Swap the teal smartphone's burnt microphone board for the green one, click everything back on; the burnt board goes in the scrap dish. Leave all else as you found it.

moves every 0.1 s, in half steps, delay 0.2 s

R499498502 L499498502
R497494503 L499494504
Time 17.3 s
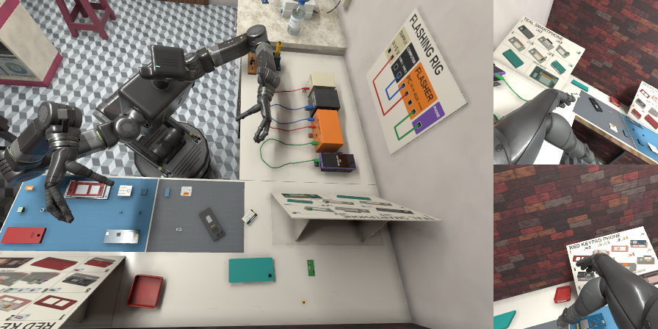C564 R415643290565556449454475415096t515488623i521606624m504606625r487607622l472604602e337674325 L517675372429541443441510580096t515512623i521394624m504394625r487393622l472396602e529672496

R496486505e494486506 L497484503e503504499
R494472506498500499500e486470512 L496470505499500497500e501502498
R494462506499500497500e480454515 L494460504e499494497
R494454506e479442514 L494454506e495482496
R494448504e480430517 L497448503e492476493
R497440503498500499500e479422518 L499440504e490472492
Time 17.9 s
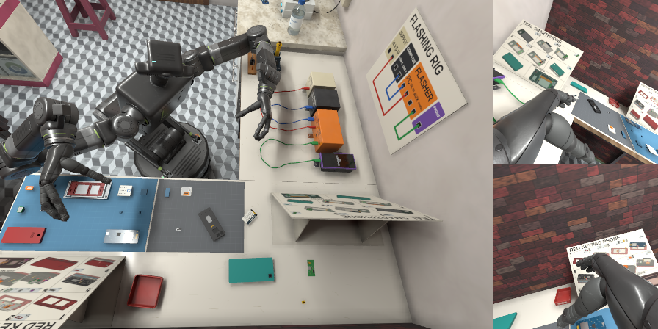C564 R415638291565555448454475415096t515488623i521606624m504606625r487607622l472604602e335669327 L517671372429541442441511580096t515512623i521394624m504394625r487393622l472396602e529672496

R499440504e479420518 L499438502498500499500e489468490
R499442504e482424515 L499442502e488466492
R499448504e486428512 L499448502e487464494
R499450502e486432510 L499452502e487464494
R499452502e486432510 L499452502e487464494
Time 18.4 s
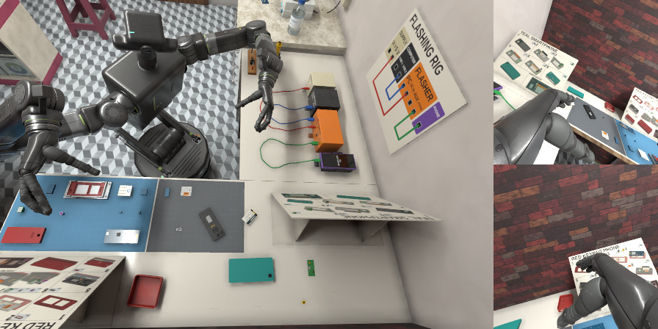C564 R414625291566555448454475415096t515488623i521606624m504606625r487607622l472604602e330651332 L516657372430541442441512580096t515512623i521394624m504394625r487393622l472396602e527664494

R499450502e486432510 L499452502e485464493
R499448502e488430511 L499448502e485462493
R499450502e489434509 L499452502e485462493
R501450503e491434510 L501452503e487464494
R501452503e491436508 L501454503e487464494
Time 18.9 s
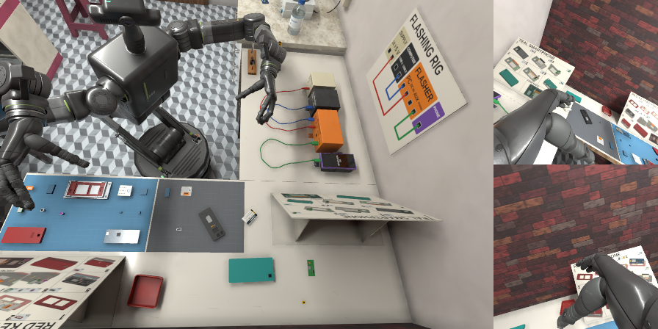C564 R414613291566555448454475415096t515488623i521606624m504606625r487607622l472604602e326634335 L516645372429541442441512580096t515512623i521394624m504394625r487393622l472396602e523656493

R501454503e491438508 L501454503e487464494
R499456502500500500500e492440506 L499458502e487464494
R501454503e491436508 L499454502e488464492
R501450503e493434508 L499454502502500501500e488462492
R501450503e493436508 L501454503e488462492
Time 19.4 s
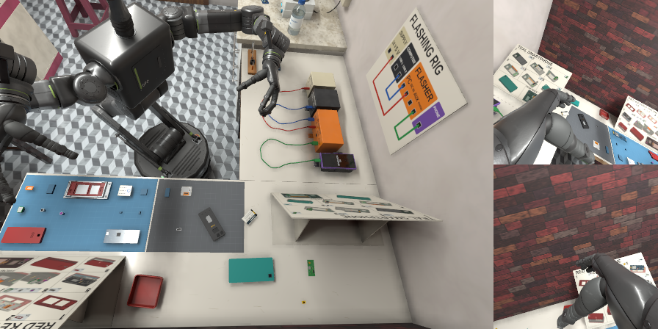C564 R414603291566555448454475415096t515488623i521606624m504606625r487607622l472604602e324619337 L516635372429541442441512580096t515512623i521394624m504394625r487393622l472396602e520647491

R501452503e493438508 L502454501e488462492
R502454501e494438506 L502454501e488464492
R502450501e496434507 L502452501e488462492
R504448501e496434507 L504450501e490462492
R503450503499500502500e498436508 L502452501499500502500e490462492
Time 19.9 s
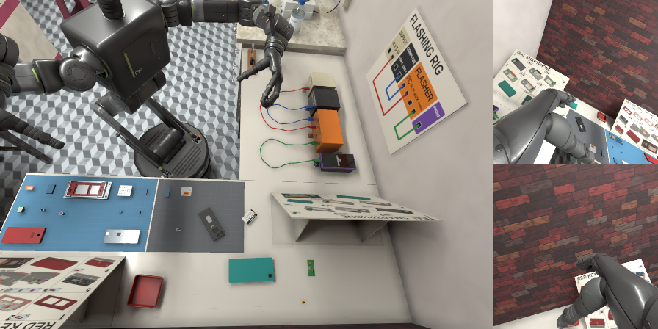C564 R414592291566555448454475415096t515488623i521606624m504606625r487607622l472604602e323603339 L516624372429542443441511580096t515512623i521394624m504394625r487393622l472396602e517638489

R503454503e498440508 L504458501e492466493
R502456501e496444507 L501460503e492470493
R502458501e496444507 L501460503e492470491
R502466501502500501500e495448503 L502466501e492474493
R503476503e497460503 L502476501e494484492
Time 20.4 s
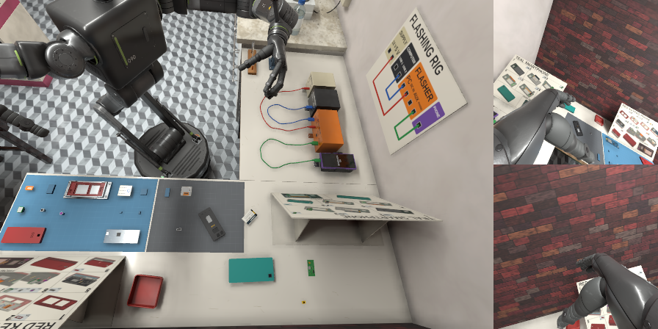C564 R415581291565555448454474415096t515488623i521606624m504606625r487607622l472604602e322589341 L517613372429541443441511580096t515512623i521394624m504394625r487393622l472396602e515629487

R504486501e499476504 Le496496492
Re499490504
hold
L501494503500500500500
hold
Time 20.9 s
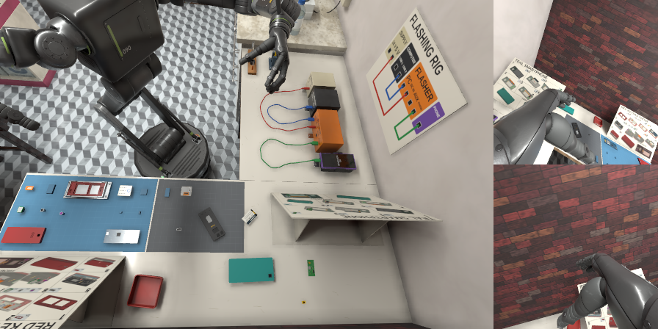C564 R415576290565556449454475415096t515488623i521606624m504606625r487607622l472604602e321580341 L517609372429541443441510580096t515512623i521394624m504394625r487393622l472396602e513626486

hold
hold
R501500503501500498500
R506506502505498497500
R510516501513496494500e500508494
R515524501520492490500e498510493
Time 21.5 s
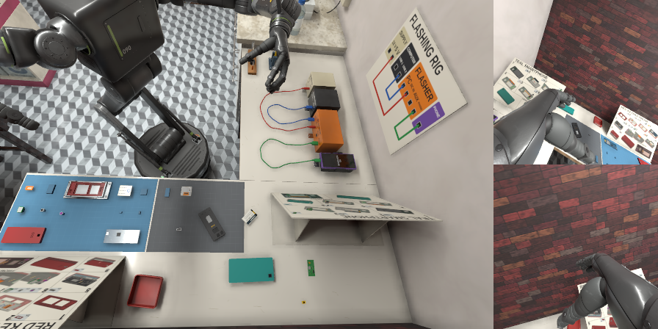C564 R415576290565556449454475415096t515488623i521606624m504606625r487607622l472604602e321580341 L517609372429541443441510580096t515512623i521394624m504394625r487393622l472396602e513626486

R520534502528490486500e497516489
R526542504535488482500e499522485
R531550508543486478500e502528482
R538552512549486472500e502532480
R544554519557484468500e504536476
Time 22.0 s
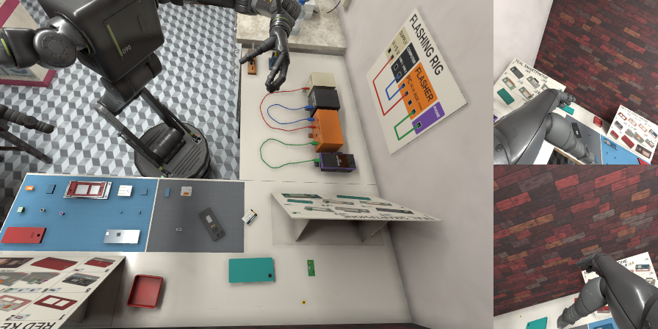C564 R420583291574557463458496409096t515488623i521606624m504606625r487607622l472604602e321583339 L517608372429541443441510580096t515512623i521394624m504394625r487393622l472396602e513626486

R549552524564484464500e506540475
R553546530572484460500e507544473
R556538535578486456500e511546472
R560526536584488454500e514550469
R562516535592490450500e519552468
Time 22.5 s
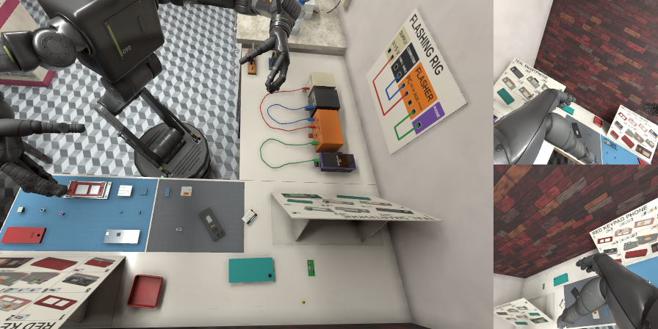C564 R431595296591541498477548416096t515488623i521606624m504606625r487607622l472604602e322592333 L517609371429541443441510580096t515512623i521394624m504394625r487393622l472396602e513626486

R562504531596494449500e523556468
R560492522603496449500e525558468
R560484511608500451500
R556480495612502454500
R557484481617504456500
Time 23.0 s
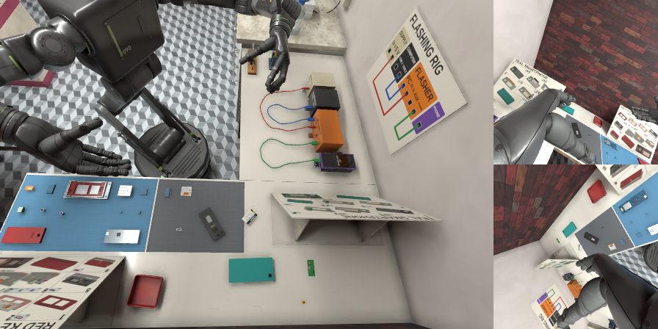C564 R448597303597483516519596481096t515488623i521606624m504606625r487607622l472604602e328608324 L517609371429541443441510580096t515512623i521394624m504394625r487393622l472396602e513626486

R556488464620508461500
R557500449622510466500
R558516439624510473500e552556475
R561536436625512478500e553548479
R565554435623512485500e559542481
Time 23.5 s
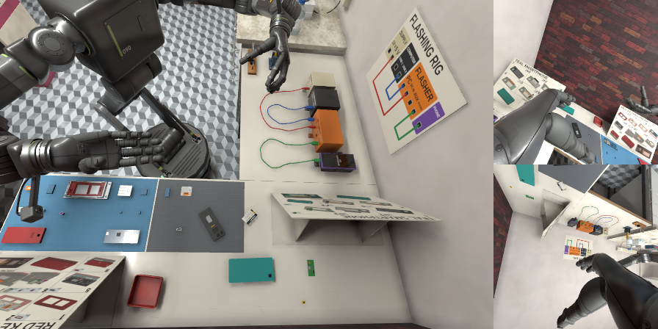C564 R459593294585452480551566556096t515488623i521606624m504606625r487607622l472604602e336619318 L517609371429541443441510580096t515512623i521394624m504394625r487393622l472396602e513626486

R568576440623512492500e557542485 L499498504
R571594450621512497500e563540487
R573610465616512504500e564538489
R571618481611510509500e561534493
R568626499605510513500
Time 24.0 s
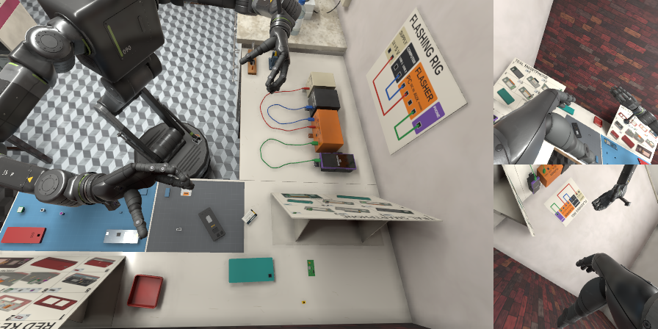C564 R474609276575486435563482576096t515488623i521606624m504606625r487607622l472604602e350630313 L517609371429541443441510580096t515512623i521394624m504394625r487393622l472396602e513626486

R564630517599510518500
R557626531592508522500e557522500
R548620541585508524500e554520501
R539612548577506523500
R533602553570506523500
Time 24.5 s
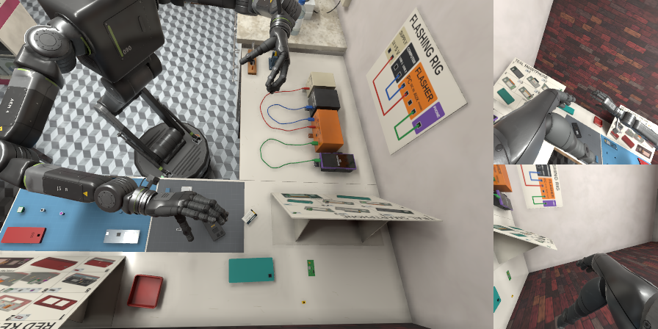C564 R490642275567548444571437532096t515488623i521606624m504606625r487607622l472604602e365636311 L517609371429541443441510580096t515512623i521394624m504394625r487393622l472396602e513626486

R528590557561506524500
R521576559553504524500
R515568557548504522500
R510554552540504519500e530504504
R510544547535502516500e528500503
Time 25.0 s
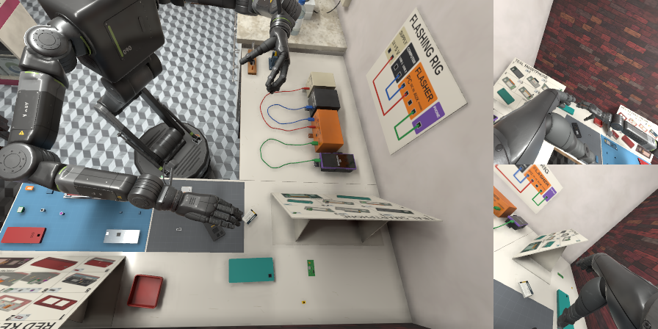C564 R499668288554582480582444492096t515488623i521606624m504606625r487607622l472604602e375640311 L517609371429541443441510580096t515512623i521394624m504394625r487393622l472396602e513626486

R507530536525502512500
R503522528518500510500
R500512519511500506500
R499504510505500504500
hold
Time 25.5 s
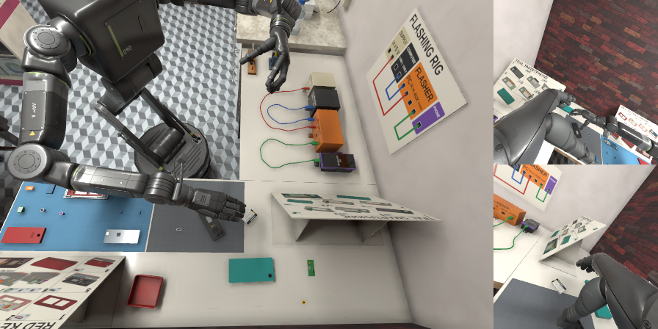C564 R501679299544590502588458477096t515488623i521606624m504606625r487607622l472604602e381641312 L517609371429541443441510580096t515512623i521394624m504394625r487393622l472396602e513626486

hold
R499498502
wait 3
R499494504
R498494506
hold
hold
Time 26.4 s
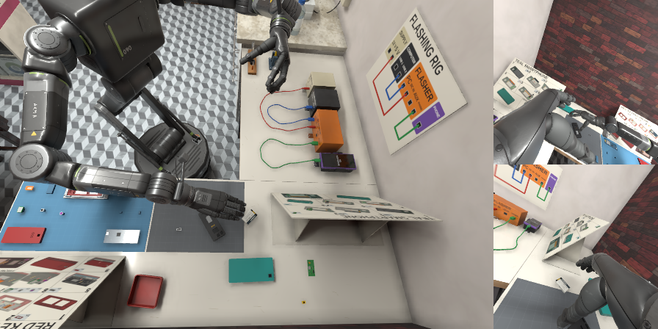C564 R501680300542591504589460476096t515488623i521606624m504606625r487607622l472604602e381641312 L517609371429541443441510580096t515512623i521394624m504394625r487393622l472396602e513626486

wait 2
L497496503499500502500
L495492503500498506500
L493486502498498512500
L491482503498496518500
L486476504496496524500
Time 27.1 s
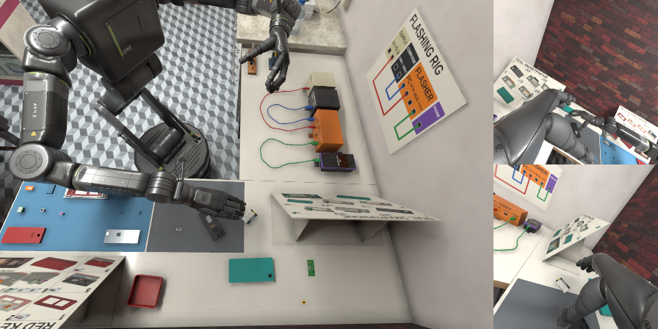C564 R501680300542591504589460476096t515488623i521606624m504606625r487607622l472604602e381641312 L517608371428538442440508580096t515512623i521394624m504394625r487393622l472396602e513626486

L484472503496496530500e500494506
L482466503496496537500e500486513
L482464505498496546500e499484515
L481460506498494552500e499488515
L483458507498494558500e499486516
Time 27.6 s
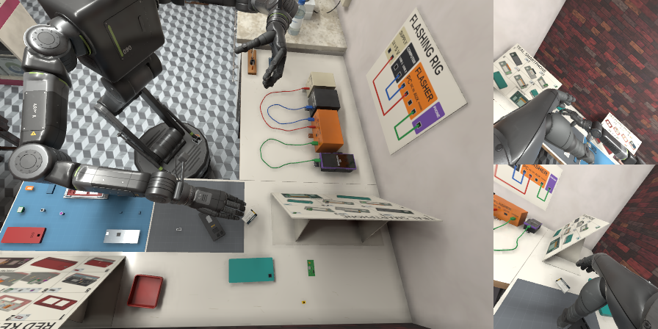C564 R501680300542591504589460476096t515488623i521606624m504606625r487607622l472604602e381641312 L513601371423520439437495578096t515512623i521394624m504394625r487393622l472396602e514625488

L482456509498494563500e499482521
L486458510499494569500e498484518
L488458511500496576500e497482522
L492458512500496582500e496480524
L496466513502496589500e496482524
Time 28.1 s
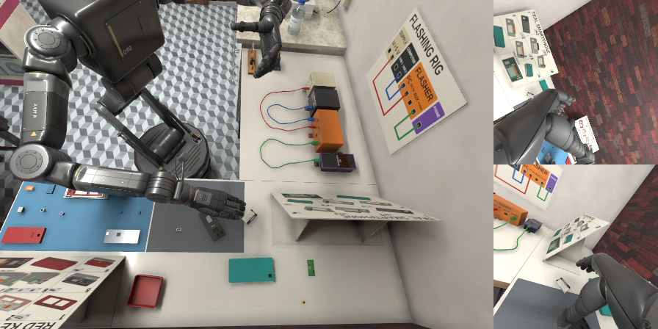C564 R501680300542591504589460476096t515488623i521606624m504606625r487607622l472604602e381641312 L510590373426481436445463574096t515512623i521394624m504394625r487393622l472396602e513621493

L501468515503496594500e494484530
L505474516504496598500e493478527
L511484518504496602500
L515490520505498607500
L518504523506498611500
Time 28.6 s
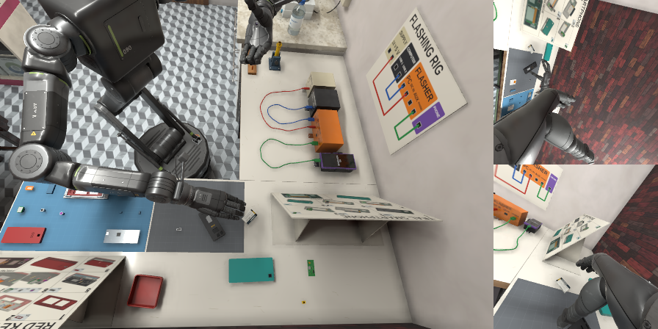C564 R501680300542591504589460476096t515488623i521606624m504606625r487607622l472604602e381641312 L512581375460440431485430570096t515512623i521394624m504394625r487393622l472396602e513616499

L522512524505498613500
L522522524504496617500
L521534526504494617500
L518542529503494619500
L517548531501492618500
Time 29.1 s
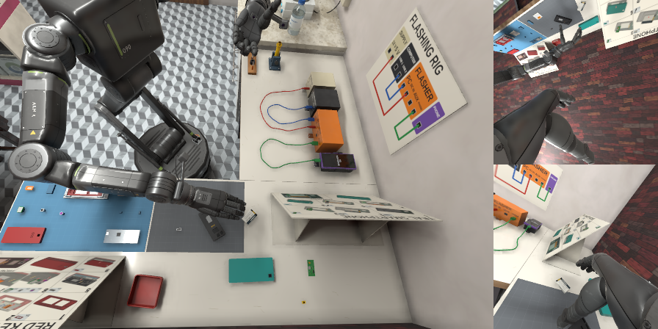C564 R501680300542591504589460476096t515488623i521606624m504606625r487607622l472604602e381640312 L520585380530442425554445564096t515512623i521394624m504394625r487393622l472396602e510611509

L514556534499490620500
Re503500499 L508562534498488617500e486490531
L503566537496486614500e483486532
L498564537493482611500e484488530
L493568540493480611500e484492530
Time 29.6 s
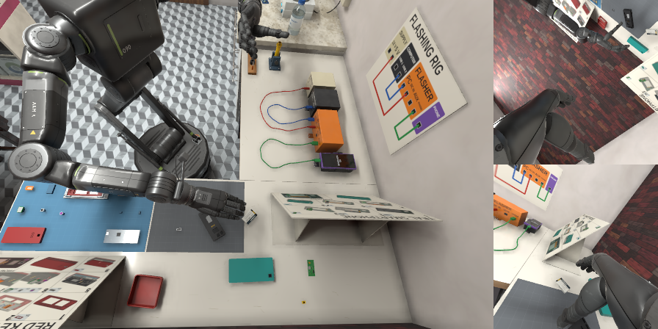C564 R501680300542591504589460476096t515488623i521606624m504606625r487607622l472604602e381640312 L525601388569497428572509569096t515512623i521394624m504394625r487393622l472396602e507608517

L489564541493478605500e484492530
L486564542492476601500e484494530
L483562539490476594500e485496527
L481558538490474589500e485494520
L478552535492474582500e486494523
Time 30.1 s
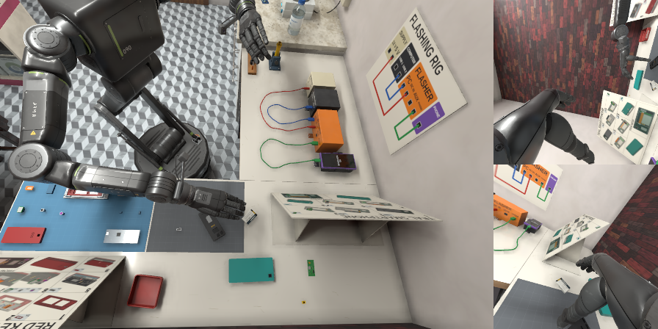C564 R501680300542591504589460476096t515488623i521606624m504606625r487607622l472604602e381640312 L524618397561550439532555577096t515512623i521394624m504394625r487393622l472396602e504607523

L478550535492472575500e487496521
L477544532492474569500e487498519
L477540530492474563500e488496517
L480534529495476555500e489496515
L481528525495478547500e491498510
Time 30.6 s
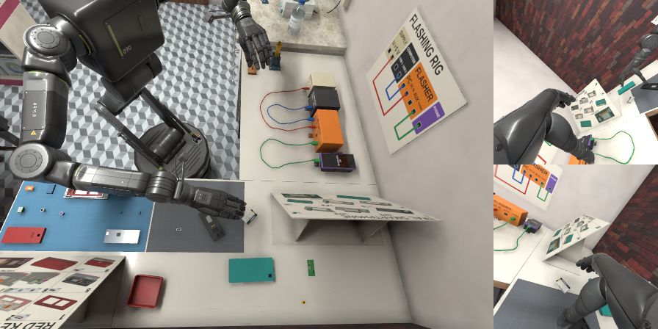C564 R501680300542591504589460476096t515488623i521606624m504606625r487607622l472604602e381640312 L518632405531578446475561575096t515512623i521394624m504394625r487393622l472396602e501606528

L482524522496482539500e492502512
L486518517496484530500e494500511
L489514513498488525500
L492512510498490518500
L494506506
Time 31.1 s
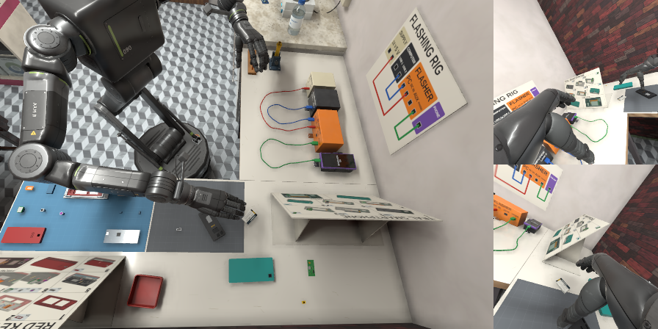C564 R501679300542591504589460476096t515488623i521606624m504606625r487607622l472604602e381640312 L514639411510584447443548566096t515512623i521394624m504394625r487393622l472396602e499606531

L496502505501498504500
hold
hold
hold
hold
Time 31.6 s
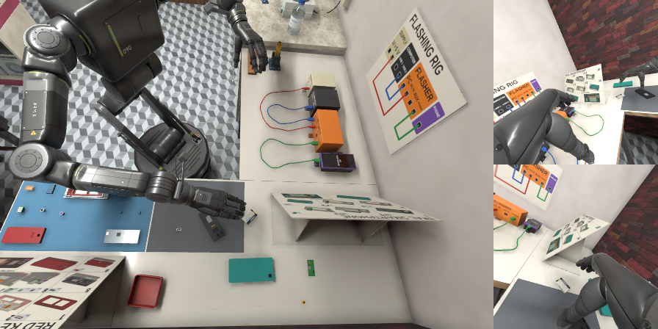C564 R501680300542591504589460476096t515488623i521606624m504606625r487607622l472604602e381640312 L513640412507585448439545565096t515512623i521394624m504394625r487393622l472396602e498606532

hold
L497496501
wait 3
E502501
L497498501 E519509
E549523
E583539
E608551
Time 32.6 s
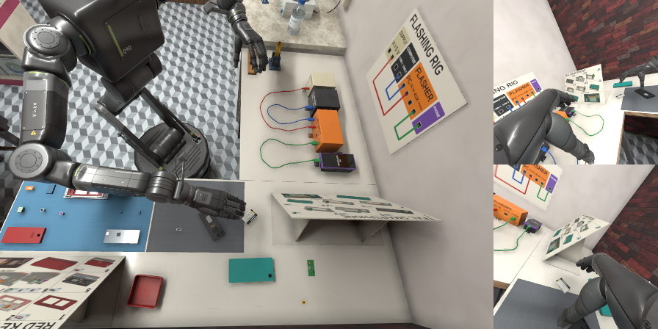C564 R501680300542591504589460476096t515488623i521606624m504606625r487607622l472604602e381640312 L513640412507585448439545565096t515512623i521394624m504394625r487393622l472396602e498606532

E615555
E601548
E569533
hold
hold
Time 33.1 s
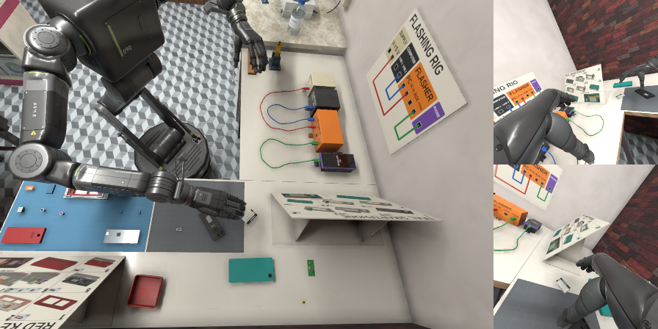C564 R501680300542591504589460476096t515488623i521606624m504606625r487607622l472604602e381640312 L513640412507585448439545565096t515512623i521394624m504394625r487393622l472396602e498606532

hold
hold
hold
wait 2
B504499500
B512497501
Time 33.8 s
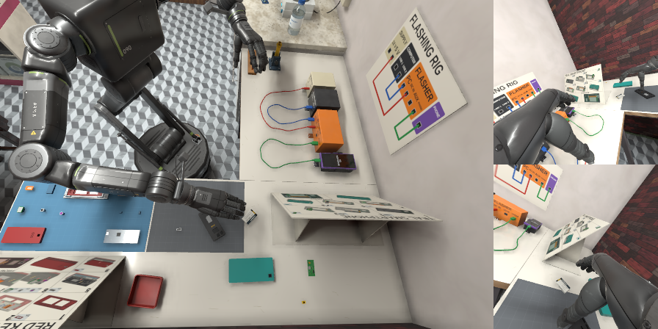C564 R501680300542591504589460476096t515488623i521606624m504606625r487607622l472604602e381640312 L513640412507585448439545565096t515512623i521394624m504394625r487393622l472396602e498606532

B523494501
B533490502
B542488502
B550486503
B556484503
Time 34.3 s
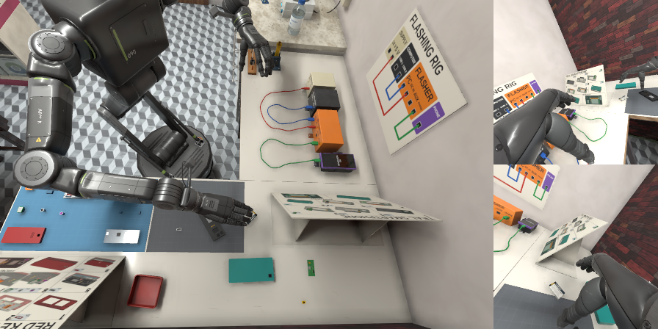C564 R510679292542591504589460477096t515488623i521606624m504606625r487607622l472604602e391641302 L522640403507585448438545565096t515512623i521394624m504394625r487393622l472396602e507606523

B561483504
B564482504
B564482503
B563482503
B561483503
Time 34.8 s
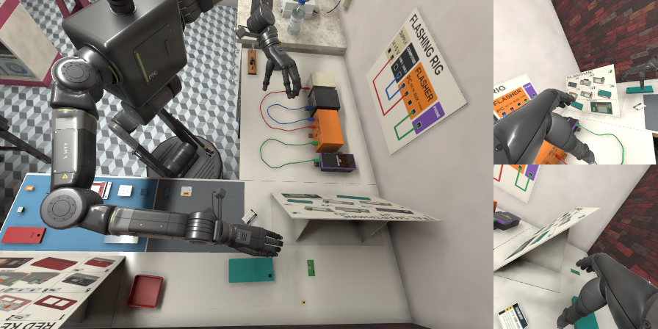C564 R534680269542591505589460478096t515488623i521606624m504606625r487607622l472604602e414640279 L545640381508585448438545564096t515512623i521394624m504394625r487393622l472396602e528606501

B557484503
B550486503
B543488503
B533491502
B524493501
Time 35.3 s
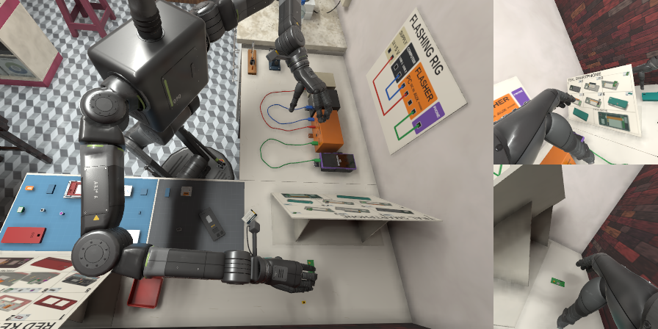C564 R554680251542591506589460479096t515488623i521606624m504606625r487607622l472604602e432640261 L563640362508585448437545564096t515512623i521394624m504394625r487393622l472396602e544606484

B513496500
hold
hold
hold
hold
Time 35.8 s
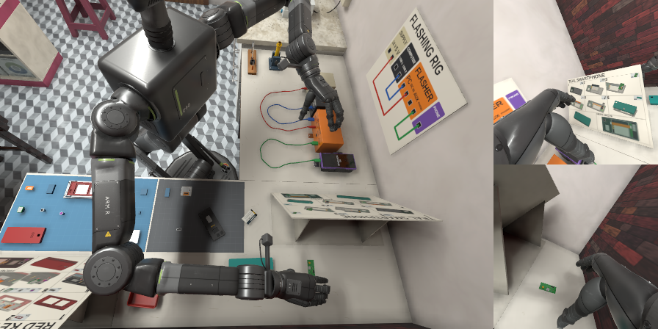C564 R560680245542591506589460479096t515488623i521606624m504606625r487607622l472604602e440640253 L569640356508585448437545563096t515512623i521394624m504394625r487393622l472396602e551606477

hold
hold
hold
hold
hold
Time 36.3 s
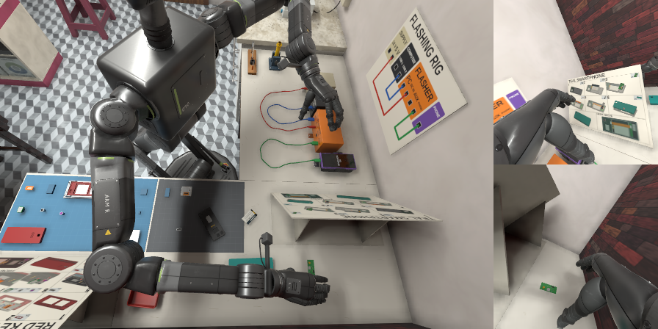C564 R561680245542591506589460479096t515488623i521606624m504606625r487607622l472604602e441640253 L570640357508585448437545563096t515512623i521394624m504394625r487393622l472396602e551606477

Rm500499500
Ri498500500m500485500r500492501l500498501
Ri496500500m500453485r500462496l502480507
Ri495500500m501444465r502437471l505448498
Rm502457453r502445450l507437471
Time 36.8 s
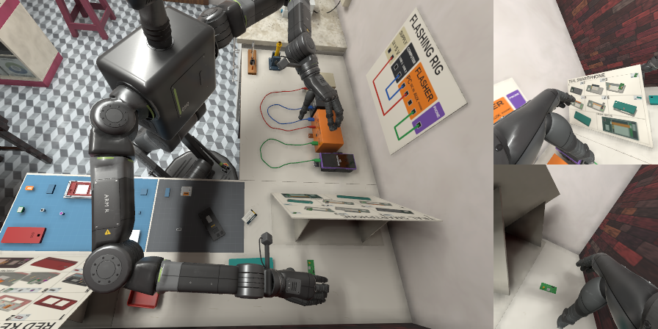C564 R560680245542591506589460479096t515488623i520606624m504598625r487602622l472603603e441640253 L569640357508585448437545563096t515512623i521394624m504394625r487393622l472396602e551606477

Ri498500500m502481463r502472451l505457452
Rr501495472l502485462
hold
Rr500501497l500501496
Rr500500498l500501497 Lm500501500
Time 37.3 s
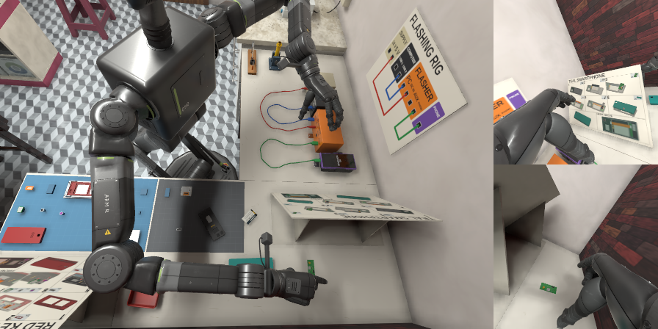C564 R560680245542591506589460479072t515488623i516605624m506544575r490540569l478538564e441640253 L569640357508585448437545563096t515512623i521394624m504394625r487393622l472396602e551606477

Li498500500m500515500r500508501l500501501
Rl501500498 Li496500500m500547485r500538496l502520507
Li495500500m501555465r502563471l505552499
Lm502543453r502555450l507563472
Li498500500m502519463r502528451l505543452
Lr501505472
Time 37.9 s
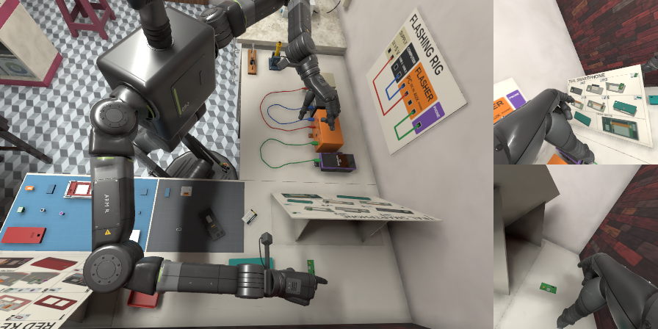C564 R560680245542591506589460479072t515488623i516606624m506543575r490540566l479539560e441640253 L569640357508585448437545563077t515512623i517395624m505446602r488446607l475433608e551606477

Ll500500481
Lr500500497
R508506504497496507500t500505501i500495501 Lr500500498l501500498
R527522511493488519500t500511501i500489501
R541534518491482530500t500511501i500489501
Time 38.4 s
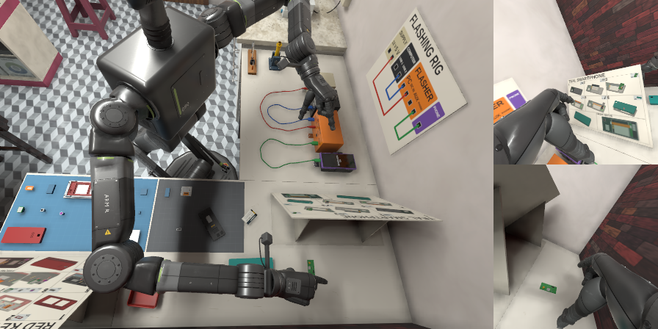C564 R561680245541591505590461480070t515489623i516604624m506543575r490540566l479539560e441640253 L569640357508585448437545563072t515512623i516395624m506457575r490460567l478461561e551606477

R548538521490480536500t500511500i499487496
R548538521489480537500t500510495i499486488
R547538519487478535500t500512487i501486483
R541540518488480532500t500512483i501490486
R533542516491484526500t500509486i501492493
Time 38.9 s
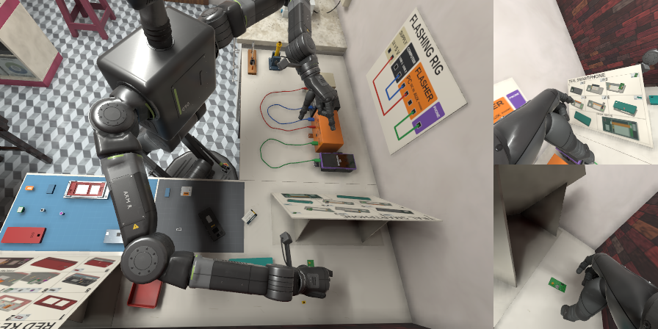C564 R570689248517599504598483495042t515506622i515583618m506543575r490540566l479539560e458640257 L570640357508585448437545563072t515512623i516395624m506457575r490460566l479461560e551606477

R522542512492490517500t500506493i500497499
R509542506i500497500
R501532502t501504499
R497516499500502500500t501505499i501495498m500500499r500500499l500500499
Rt500502500i500499500r501500500l500501500
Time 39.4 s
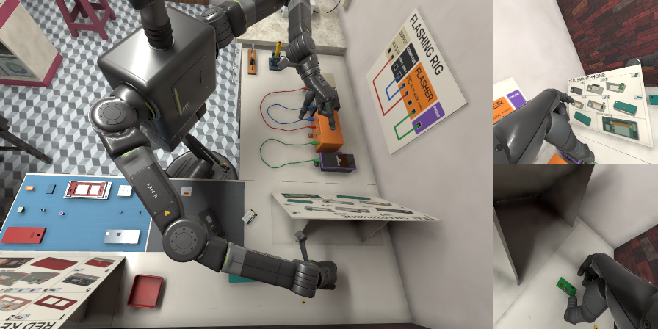C564 R576699251500600500600500505026t516518606i516574608m506543575r490540566l479539560e477640268 L570640357508585448437545563072t515512623i516395624m506457575r490460566l479461560e551606477

Rt500502500i500497499r500500499l500500499
Rt500507499i501493498m500500497r500501498l500500498
Rt500499500i500500501m500500501r500500501l501500500
R497498499t500499500i499504501m500500501r500500501l500500501
R496498498i499506502
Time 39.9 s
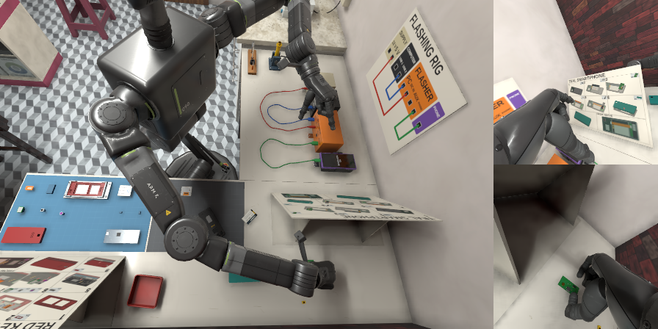C564 R576701251500600500600500505016t516524606i517567606m506543572r490541564l478539558e478641268 L569640357508585448437545563072t515512623i516395624m506457575r490460566l479461560e551606477

R498498497
R498498497
hold
hold
R498508497500502500500
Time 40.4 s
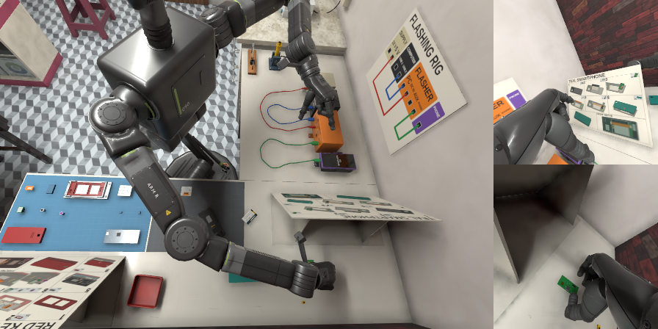C564 R576701250500600500600500505021t516522606i517573608m506543574r490540566l478539560e478641268 L569640357508585448437545563072t515512623i516395624m506457575r490460566l479461560e551606477

R498518494500506500500
R500524493
R501520494
R501516497
R498512501500502500500
hold
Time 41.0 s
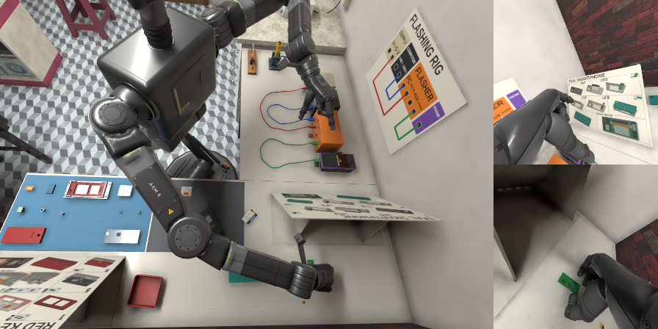C564 R576705249500600500600500502021t516522606i517573608m506543574r490540566l478539560e479643270 L569640357508585448437545563072t515512623i516395624m506457575r490460566l479461560e551606477

hold
R497498499
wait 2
R498500501
hold
R497502499
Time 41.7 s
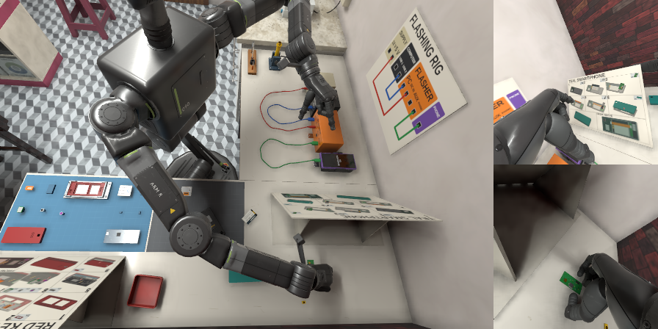C564 R576707249500600500600500501021t516522606i517573608m506543574r490540566l478539560e479644271 L569640357508585448437545563072t515512623i516395624m506457575r490460566l479461560e551606477

hold
hold
hold
Rt501504500i501495500
R497500499
hold
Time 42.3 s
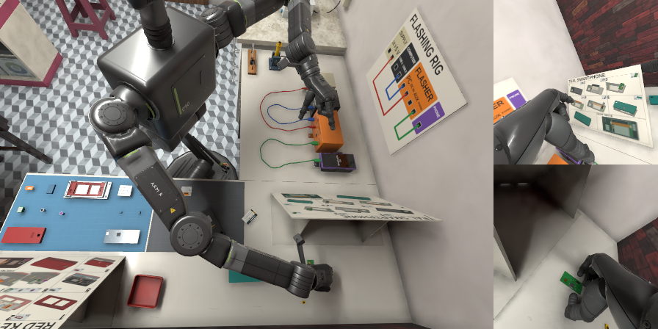C564 R576707249500600500600500501021t516522606i517573608m506543574r490540566l478539560e480644271 L569640357508585448437545563072t515512623i516395624m506457575r490460566l479461560e551606477

R498500501t500502500i500495500
Rt500502500
Ri500496500
Rt501503500i501496500
Rt500503501i500496501
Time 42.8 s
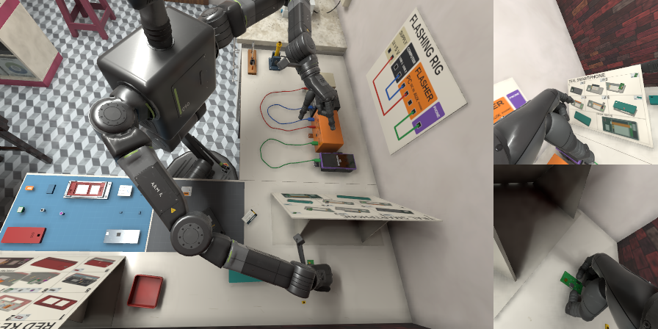C564 R576707249500600500600500501013t517527606i518565607m506543574r490540566l478539560e480644271 L569640357508585448437545563072t515512623i516395624m506457575r490460566l479461560e551606477

Rt500504501i500496501
Rt500500499i500499500
Rt500503498i500497498m500500498r500500498l501500498
Ri501497498m500500497r500500497
Rt501504499m500500497l501500497
